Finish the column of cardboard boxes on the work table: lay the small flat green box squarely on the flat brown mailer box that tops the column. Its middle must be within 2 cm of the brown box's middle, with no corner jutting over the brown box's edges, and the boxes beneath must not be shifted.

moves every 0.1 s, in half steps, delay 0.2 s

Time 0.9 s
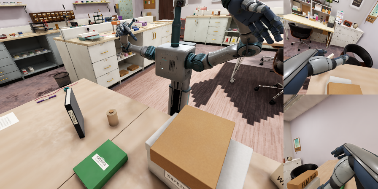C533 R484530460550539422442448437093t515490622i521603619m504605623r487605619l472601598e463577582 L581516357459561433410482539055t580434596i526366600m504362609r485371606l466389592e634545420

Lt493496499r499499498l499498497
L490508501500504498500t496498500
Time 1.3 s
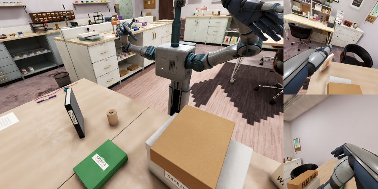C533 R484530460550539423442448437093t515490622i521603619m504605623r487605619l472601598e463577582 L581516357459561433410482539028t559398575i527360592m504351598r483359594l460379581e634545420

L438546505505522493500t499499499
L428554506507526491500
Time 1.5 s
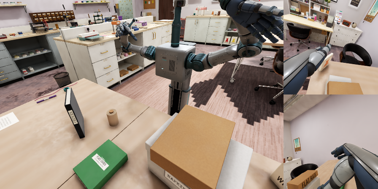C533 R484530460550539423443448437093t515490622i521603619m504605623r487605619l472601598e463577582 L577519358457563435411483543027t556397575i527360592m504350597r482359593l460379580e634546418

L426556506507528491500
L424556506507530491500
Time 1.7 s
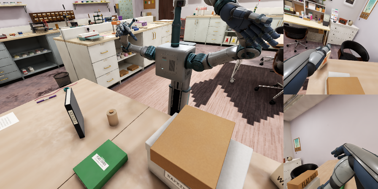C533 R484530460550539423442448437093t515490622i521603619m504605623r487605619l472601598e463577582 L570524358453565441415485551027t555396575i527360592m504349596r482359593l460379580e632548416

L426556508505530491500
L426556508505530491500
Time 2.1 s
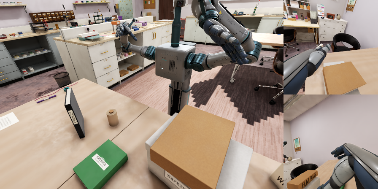C533 R484530460550539423442448437093t515490622i521603619m504605623r487605619l472601598e463577582 L553537360447571454427488567026t555396575i527360592m504349596r482359593l460379580e628553411

L424558506507530489500e469522477
L426558506507530491500
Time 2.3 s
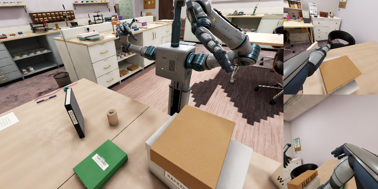C533 R484530460550539422443448437093t515490622i521603619m504605623r487605619l472601598e463577582 L545543361445575462434489574026t555396575i527360592m504349596r482359593l460379580e625554409

L426560506505528491500
L426560506505528491500
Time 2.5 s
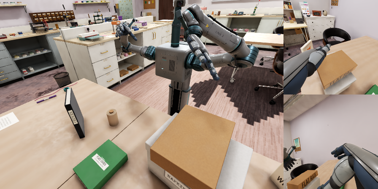C533 R484530460550539422442448437093t515490622i521603619m504605623r487605619l472601598e463577582 L539548362445577468440490579026t555396575i527360592m504349596r482359593l460379580e623555407

L426558506507530491500
L428560506507528491500
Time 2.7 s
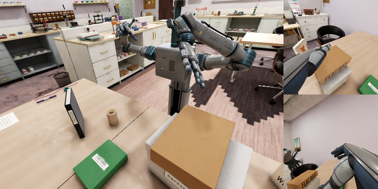C533 R484530460550539423442448437093t515490622i521603619m504605623r487605619l472601598e463578582 L531555363445580476448490585026t555396575i527360592m504349596r482359593l460379580e620557405

L428562506505528491500
L428562506505528491500
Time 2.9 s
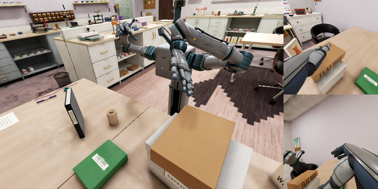C533 R484530460550539422442448437093t515490622i521603619m504605623r487605619l472601598e463577582 L521563364446583486460489591026t555396575i527360592m504349596r482359593l460379580e614560403

L428562506507528491500
L428564506507528491500
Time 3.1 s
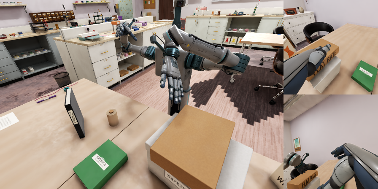C533 R484530460550539422442448437093t515490622i521603619m504605623r487605619l472601598e463578582 L515568365447584492467489594026t555396575i527360592m504349596r482359593l460379580e611561402

L428564504505528491500e451528489
L430566503505528491500
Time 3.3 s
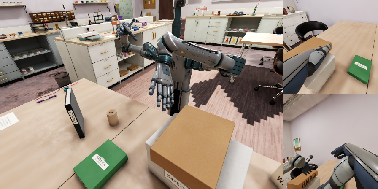C533 R484530460550539422442448437093t515490622i521603619m504605623r487605619l472601598e463577582 L505577366451587502479486597026t555396575i527360592m504349596r482359593l460379580e604564400

L430566505505528493500
L428566506505526493500
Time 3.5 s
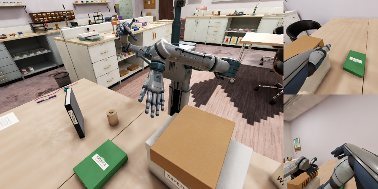C533 R484530460550539422442448437093t515490622i521603619m504605623r487605619l472601598e463577582 L497584367454589509489485598026t555396575i527360592m504349596r482359593l460379580e598567399

L426568506505524491500
L426570506505524491500
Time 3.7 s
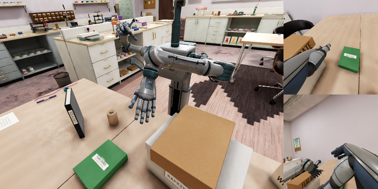C533 R484530460550539423442448437093t515490622i521603619m504605623r487605619l472601598e463577582 L490591368458589515499483599026t555396575i527360592m504349596r482359593l460379580e592569399

L424570506503524494500
L426566506503522494500
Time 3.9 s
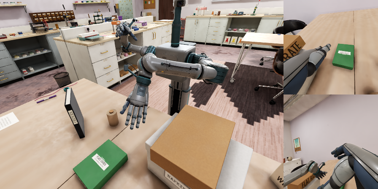C533 R484530460550539422442448437093t515490622i521603619m504605623r487605619l472601598e463577582 L482599369463591521508481598026t555396575i527360592m504349596r482359593l460379580e584572400

L428566506503518494500
L438556505502514496500
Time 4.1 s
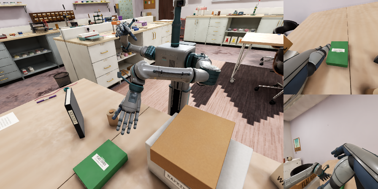C533 R484530460550539422442448437093t515490622i521603619m504605623r487605619l472601598e463577582 L476604369466591525514479597026t555396575i527360592m504349596r482359593l460379580e580573400

L450544505500510498500
L470524501
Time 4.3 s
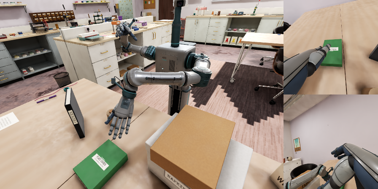C533 R484530460550539422442448437093t515490622i521603619m504605623r487605619l472601598e463577582 L466613371472591530522476595026t555396575i527360592m504349596r482359593l460379580e568577404

L488510499500502500500
L500500498500500500500
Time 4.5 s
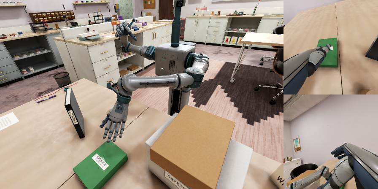C533 R484530460550539422442448437093t515490622i521603619m504605623r487605619l472601598e463577582 L462617371473591530525476594026t555396575i527360592m504349596r482359593l460379580e565578406

L502498500
hold
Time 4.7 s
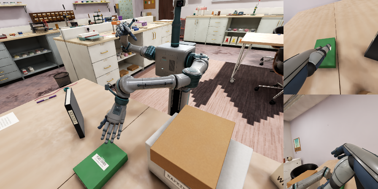C533 R484530460550539423443448437093t515490622i521603619m504605623r487605619l472601598e463577582 L461618371474591531526476593026t555396575i527360592m504349596r482359593l460379580e563579407

L498508500
L496520498
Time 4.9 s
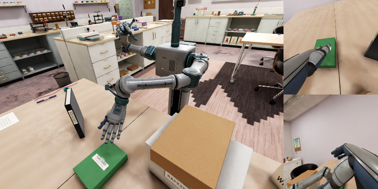C533 R484530460550539423443448437093t515490622i521603619m504605623r487605619l472601598e463577582 L461618371474591531525476594026t555396575i527360592m504349596r482359593l460379580e563578407

L496534496e492524501
L496542496
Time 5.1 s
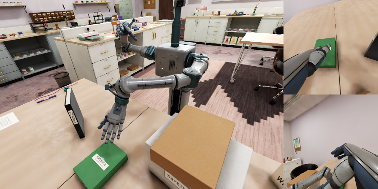C533 R484530460550539422442448437093t515490622i521603619m504605623r487605619l472601598e463577582 L461619371474591531525476594026t555396575i527360592m504349596r482359593l460379580e563579407

L498546498
L498546500
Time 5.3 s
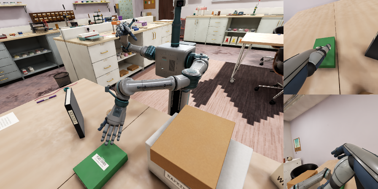C533 R484530460550539422443448437093t515490622i521603619m504605623r487605619l472601598e463577582 L460623371474591531525476594026t555396575i527360592m504349596r482359593l460379580e562582407

L500542500
L500532500
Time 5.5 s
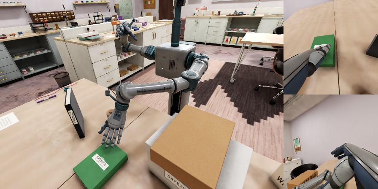C533 R484530460550539423443448437093t515490622i521603619m504605623r487605619l472601598e463577582 L460627370474591531525476594026t555396575i527360592m504349596r482359593l460379580e562584407

L500526500
L500522500r500502502
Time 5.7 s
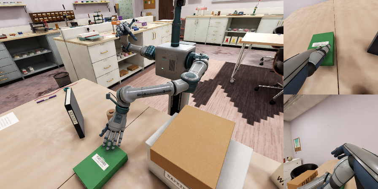C533 R484530460550539423442448437093t515490622i521603619m504605623r487605619l472601598e463577582 L460631370474591531525476594026t555396575i527360592m504349596r482359593l460379580e562586407

L502520502m499500500r499502502
L509518507r498502502
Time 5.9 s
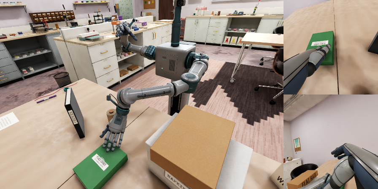C533 R485530460550539422443448437093t515490622i521603619m504605623r487605619l472601598e463577582 L460633370473592529525477594027t555396575i527360592m505349595r483357591l460379580e562587407

L516516514
L523512524m498502502
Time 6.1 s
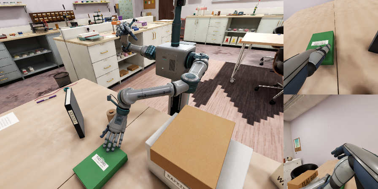C533 R485530461550539422443448437093t515490622i521603619m504605623r487605619l472601598e463577582 L460634371473592528525479594027t555396575i527360592m505348594r484356590l460379580e563587407

L532510535m497503504r496504504
L539510542m497504505r495504505
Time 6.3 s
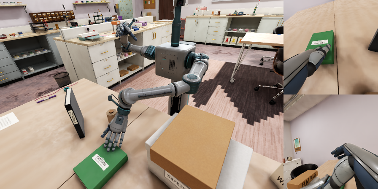C533 R484530460550539422442448437093t515490622i521603619m504605623r487605619l472601598e463577582 L461635372473592528526479594028t555396575i527360592m506347592r485355588l460379580e565587406

L541510548m496505506r495505506
L544510552m497506507r495505507
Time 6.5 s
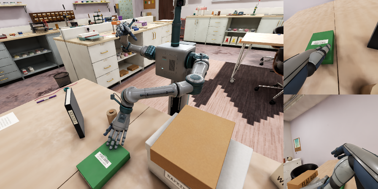C533 R485530460550539422443448437093t515490622i521603619m504605623r487605619l472601598e463577582 L465635376473592527526479594028t555396575i527360592m506346592r484355587l460379580e572587402

L546510553m497506507r496506508e547506485
L546512553m497507508e547510489
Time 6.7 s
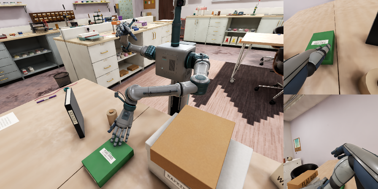C533 R485530460550539423443448437093t515490622i521603619m504605623r487605619l472601598e463577582 L468635380473592527526480594028t555396575i527360592m505347592r483355587l460379580e575587401

L546512551m497507508r496508509
L546512551m497508509r496509510
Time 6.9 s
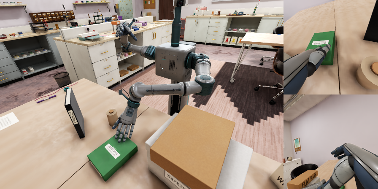C533 R485531460550539422443448437093t515490622i521603619m504605623r487605619l472601598e462578582 L474634386473592527526480595027t555396575i527360592m505348594r483355588l460379580e583587399

L548514553m497505505r497509510
L548514555m497505506
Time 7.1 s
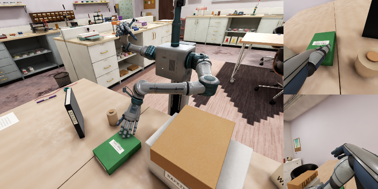C533 R484530460550539422443448437093t515490622i521603619m504605623r487605619l472602598e463577582 L477634390472592527526480595026t555396575i527360592m504349595r482356590l460379580e585587399

L546514553
L546514553r496508509
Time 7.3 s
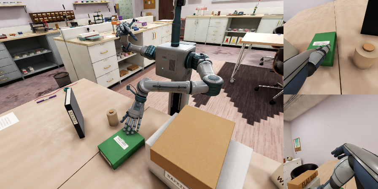C533 R485530460550539422443448437093t515490622i521603619m504605623r487605619l472602598e463577582 L483634397472592526526481595026t555396575i527360592m504351597r483358591l460379580e592586398

L548514553m497505506e536508498
L548514553r496508509e530514501
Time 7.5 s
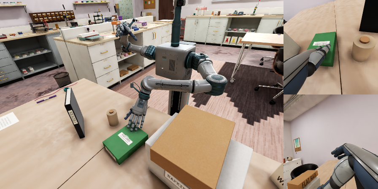C533 R484530460550539422443448437093t515490622i521603619m504605623r487605619l472602598e463577582 L488634402472592526526481595026t555396575i527360592m504351597r483358592l460379580e595585397

L546514553e528510501
L544514552
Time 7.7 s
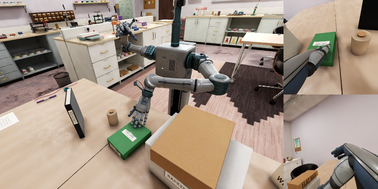C533 R484531460550539422442448437093t515490622i521603619m504605623r487605619l472602598e463578582 L493634407472593526526481595026t555396575i527360592m504350597r483358592l460379580e599586397

L541516546r497509509
L537514540m498504505
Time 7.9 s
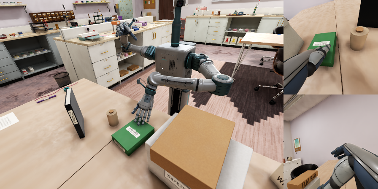C533 R484530460550539422443448437093t515490622i521603619m504605623r487605619l472602598e463577582 L496634411472593526526481595026t555396575i527360592m504351598r482358593l460379580e600586397

L529514531
L523516526m498504504r496508507
